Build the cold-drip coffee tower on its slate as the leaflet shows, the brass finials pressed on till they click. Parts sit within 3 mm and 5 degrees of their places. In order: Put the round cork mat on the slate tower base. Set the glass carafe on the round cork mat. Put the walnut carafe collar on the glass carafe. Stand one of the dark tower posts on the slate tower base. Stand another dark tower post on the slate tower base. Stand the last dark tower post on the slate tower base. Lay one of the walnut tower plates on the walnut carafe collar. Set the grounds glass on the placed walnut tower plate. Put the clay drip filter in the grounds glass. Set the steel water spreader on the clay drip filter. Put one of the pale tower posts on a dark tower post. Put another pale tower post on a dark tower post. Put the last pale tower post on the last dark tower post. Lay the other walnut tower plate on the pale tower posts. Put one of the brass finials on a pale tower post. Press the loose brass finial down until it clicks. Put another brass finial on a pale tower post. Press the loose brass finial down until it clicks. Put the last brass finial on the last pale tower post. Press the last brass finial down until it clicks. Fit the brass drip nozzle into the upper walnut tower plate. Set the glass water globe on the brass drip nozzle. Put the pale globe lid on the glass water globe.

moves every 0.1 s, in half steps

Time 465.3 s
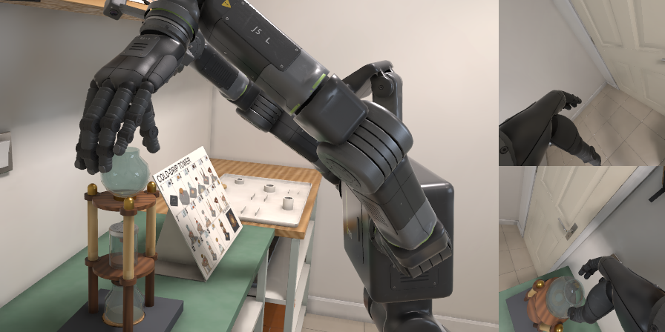C513 R443544495499600499407499464066t515506625i524587626m506587626r490540566l478539560e510533560 L465529398500600500544500590096t515512623i521394624m504394625r487393622l472396602e540526417

R507466554500514500500
R509488583499522502500
R508512606500528500500e489492610
R508528611500528500500e493498611
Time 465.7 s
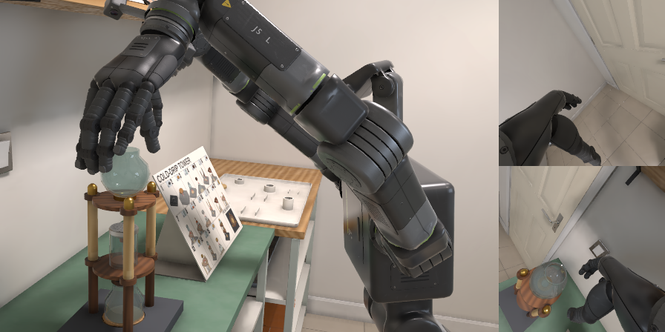C513 R444543512498600500402498479067t515506625i524588626m506588626r490540566l478539560e509530574 L465529398500600500544500590096t515512623i521394624m504394625r487393622l472396602e540526417

R510534607500528500500e499506603
R511538605501528498500e501516597
R511538603499528497500e506516590
R511540605501528498500e511518588
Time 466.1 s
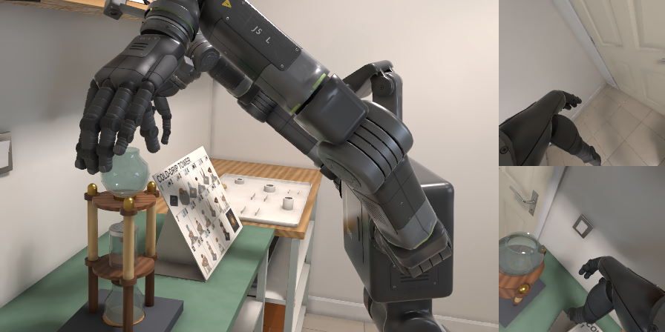C513 R446551533498600499400498499067t515506625i524588626m506588626r490540566l478539560e510532595 L465529398500600500544500590096t515512623i521394624m504394625r487393622l472396602e540526417

R510540607500528500500e515518583
R509538609500528500500e519518578
R510538607501528498500
R509538604501526498500
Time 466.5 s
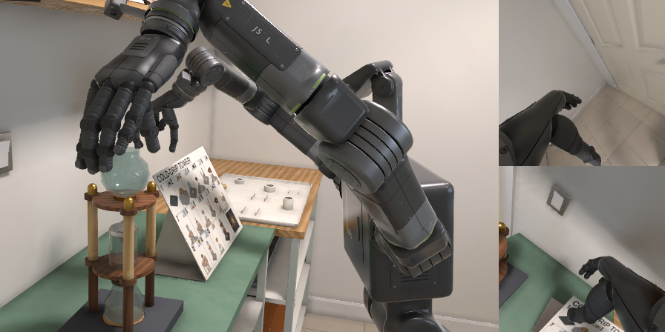C513 R448559555498600500402498519067t515506625i524588626m506588626r490540566l478539560e514536612 L465529398500600500544500590096t515512623i521394624m504394625r487393622l472396602e540527417

R509536594501524498500
R509528581500522500500
R506520560500516500500
R506514541500510500500e515504523
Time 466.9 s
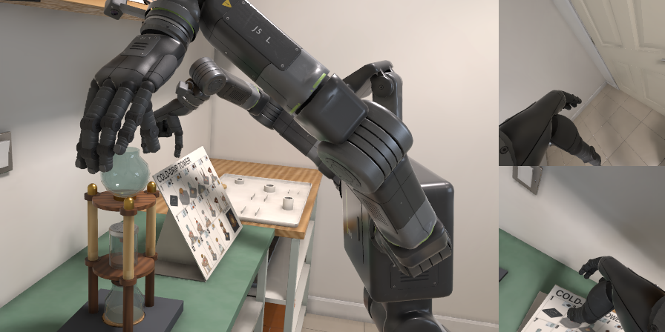C513 R449565570498600500405498532067t515506625i524588626m506588626r490540566l478539560e518541623 L465529398500600500544500590096t515512623i521394624m504394625r487393622l472396602e540527417

R504508523503506499500e509498510
R502500511
R502498505
hold
hold
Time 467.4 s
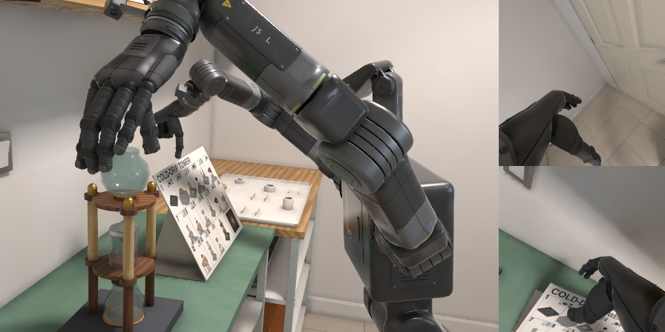C513 R449566572498600501406498534067t515506625i524588626m506588626r490540566l478539560e519541625 L465529398500600500544500590096t515512623i521394624m504394625r487393622l472396602e540526417

R502498501
hold
hold
hold
R503498499
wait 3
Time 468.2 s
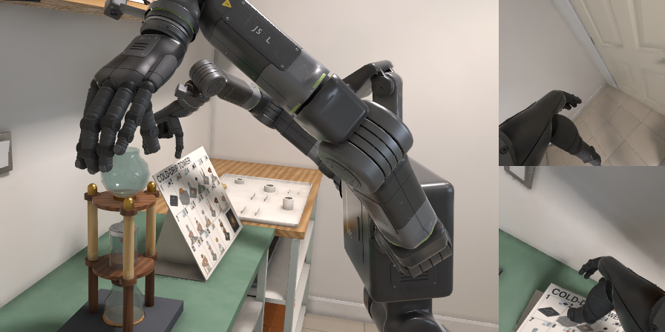C513 R449566572498600501406498534067t515506625i524588626m506588626r490540566l478539560e519541625 L465529398500600500544500590096t515512623i521394624m504394625r487393622l472396602e540526417

B499498500
B497491500
B494480500
R503498510 B490468500
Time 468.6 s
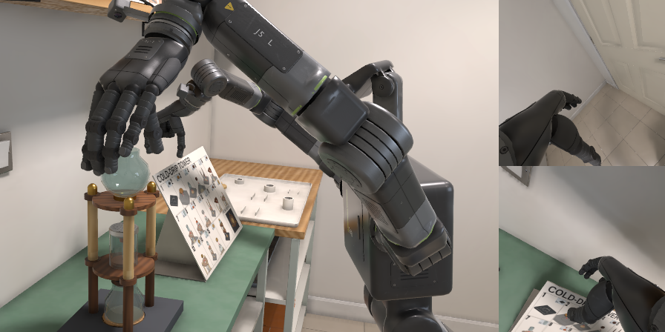C513 R450566576499600502406498534067t515506625i524588626m506588626r490540566l478539560e520541629 L466530402500600500544500590096t515512623i521394624m504394625r487393622l472396602e541526421

R503498514497500501500 B486458500
B484449500
B482443500
B480438500
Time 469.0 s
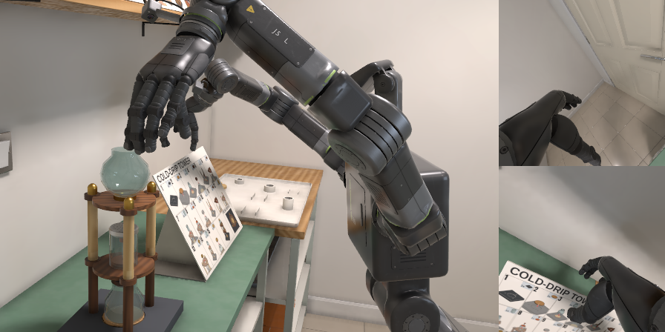C513 R457566600498600501406498534067t515506625i524588626m506588626r490540566l478539560e526541650 L473529426500600500544500590096t515512623i521394624m504394625r487393622l472396602e547526441

R501500498 B479436500
B480436499
B480437499
B481440500
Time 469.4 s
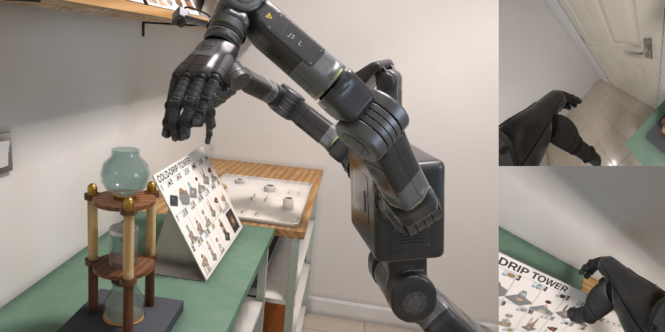C513 R465566628498600501406498534067t515506625i524588626m506588626r490540566l478539560e534541677 L480529454500600500544500590096t515512623i521394624m504394625r487393622l472396602e555527469

B483447500
B485454500
B488463500
B491473500
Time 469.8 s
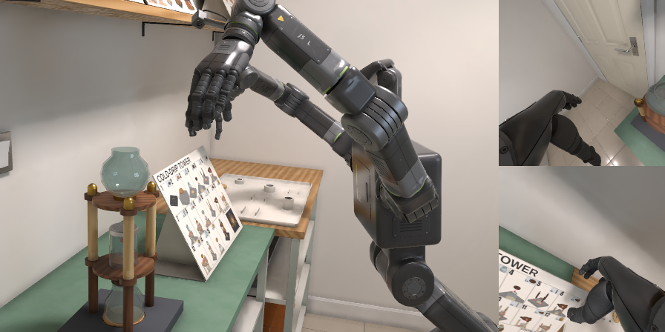C513 R470566647498600500406498534067t515506625i524588626m506588626r490540566l478539560e539541697 L486529473500600499544501590096t515512623i521394624m504394625r487393622l472396602e560527489

B495484500
hold
hold
hold
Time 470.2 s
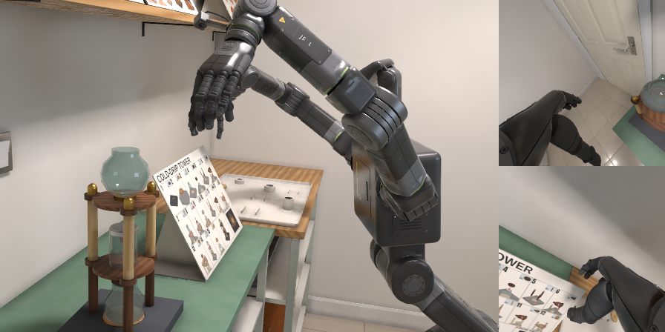C513 R470566648498600501406498534067t515506625i524588626m506588626r490540566l478539560e540541701 L486529474500600500544500590096t515512623i521394624m504394625r487393622l472396602e561527493

hold
hold
hold
hold
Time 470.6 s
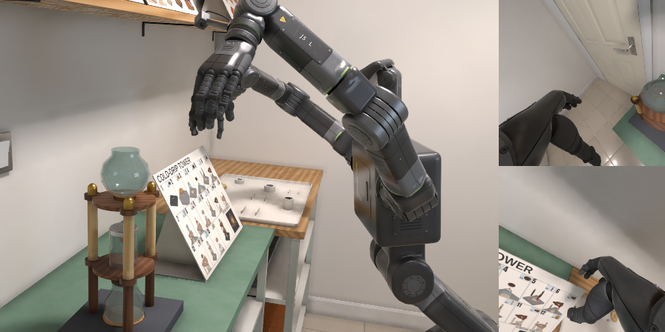C513 R471566649498600501406498534067t515506625i524588626m506588626r490540566l478539560e541541701 L486529475500600500544500590096t515512623i521394624m504394625r487393622l472396602e562526493

hold
R502502511500504500500
R504510527500508500500
R506520556500516500500
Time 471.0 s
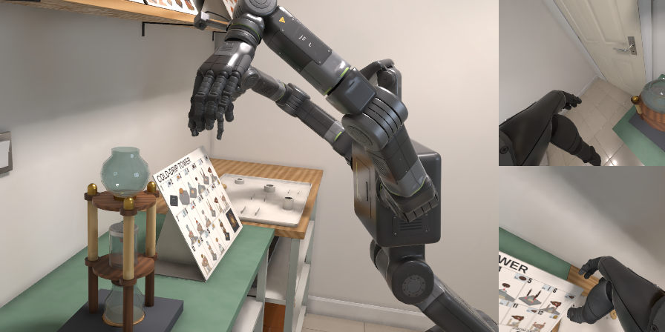C513 R471567652498600501407498538067t515506625i524588626m506588626r490540566l478539560e541542703 L486529475500600500544500590096t515512623i521394624m504394625r487393622l472396602e562526493

R508530578500522500500
R508538595500528500500
R509542604500532500500e531528547
R508544611500534500500e534528545
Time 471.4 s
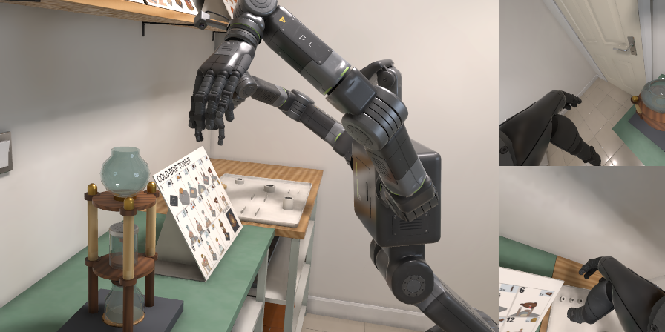C513 R472576672498600501417498556067t515506625i524588626m506588626r490540566l478539560e547547712 L486529475500600500544500590096t515512623i521394624m504394625r487393622l472396602e562526493

R509542609500532500500e535530544
R509544609500532500500e534530539
R508544611500534500500
R509544609500534500500
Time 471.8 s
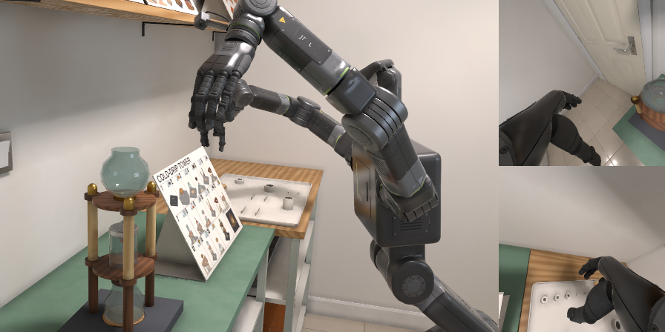C513 R474585695499600501433498574067t515506625i524588626m506588626r490540566l478539560e554554720 L486529475500600500544500590096t515512623i521394624m504394625r487393622l472396602e561527493

R509542609500532500500
R509544609502532501500
R508544611502534501500e521524519
R509544609502534501500e519520516
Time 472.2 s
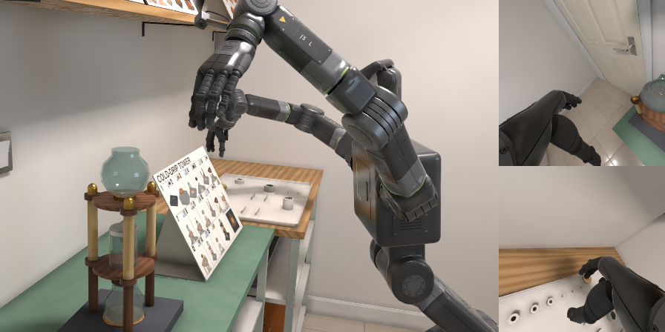C513 R475594717499600501452498588067t515506625i524588626m506588626r490540566l478539560e559560725 L486529475500600500544500590096t515512623i521394624m504394625r487393622l472396602e561527493

R509544609500534500500e516518513
R509544609500532500500e513516510
R507544608502532501500
R508546606502532501500
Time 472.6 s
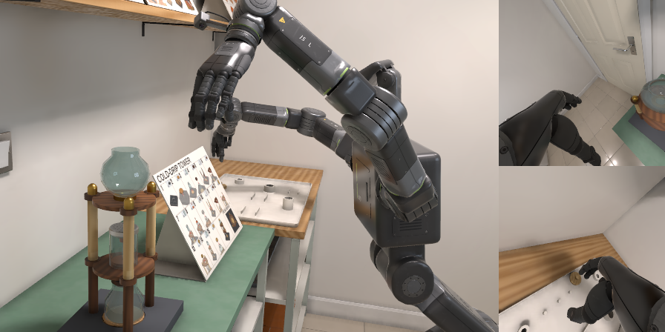C513 R476604740499600501473498596067t515506625i524588626m506588626r490540566l478539560e562564728 L486529475500600500544500590096t515512623i521394624m504394625r487393622l472396602e561527494

R509552602502532501500
R510560601502532501500
R509568594502530501500
R505572575502524501500
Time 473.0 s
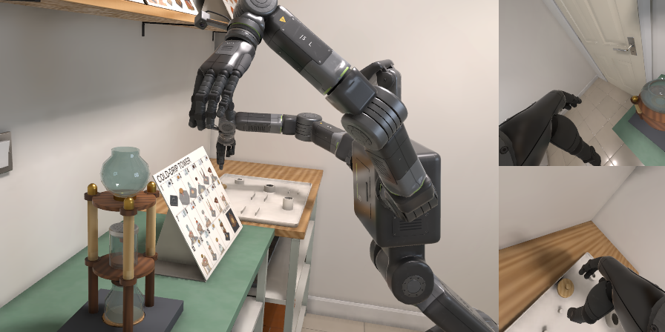C513 R478618760500600502495498600067t515506625i524588626m506588626r490540566l478539560e560568727 L486529475500600500544500590096t515512623i521394624m504394625r487393622l472396602e561527494

R504574555502516501500
R502562533502510501500e482516491
R503544514
R502522501
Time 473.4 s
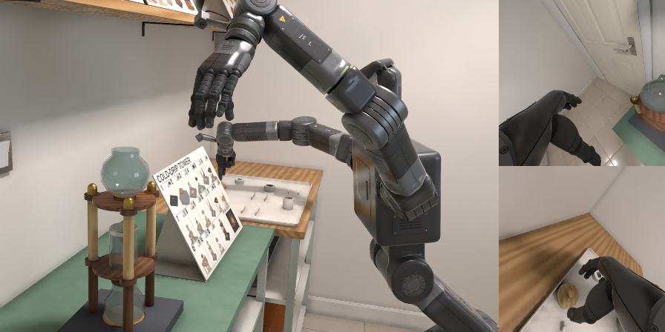C513 R478630767500600502501498600067t515506625i524588626m506588626r490540566l478539560e556572726 L486529475500600500544501590096t515512623i521394624m504394625r487393622l472396602e562526493

R501512496 L503500497
hold
hold
hold
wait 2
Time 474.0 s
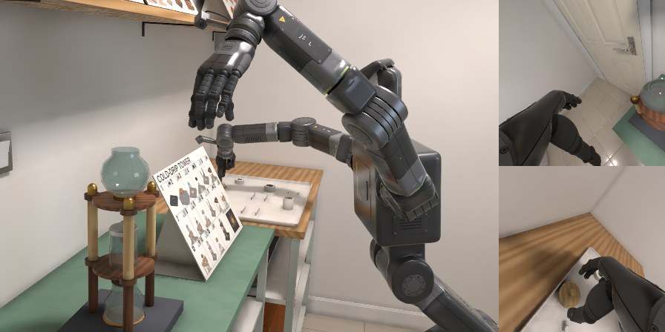C513 R478631766500600502501498600067t515506625i524588626m506588626r490540566l478539560e556573726 L486529475500600500544500590096t515512623i521394624m504394625r487393622l472396602e562526493

hold
R503496499
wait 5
R503504499
R503514499497502501500
R503526499
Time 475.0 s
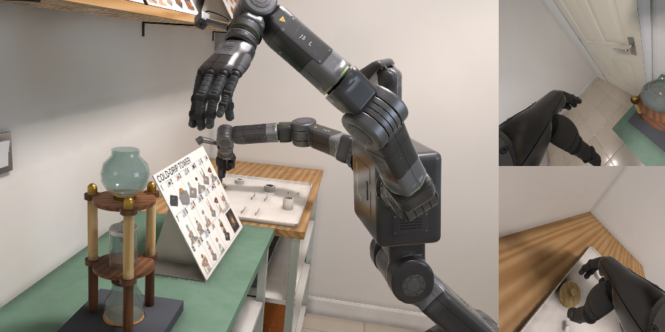C513 R479633766500600502502498600067t515506625i524588626m506588626r490540566l478539560e556573726 L486529475500600500544500590096t515512623i521394624m504394625r487393622l472396602e562526493

R502532501
R502530501
R503522499t500502500i500499500m500497500
R501512498t500504500i500497500m500495500
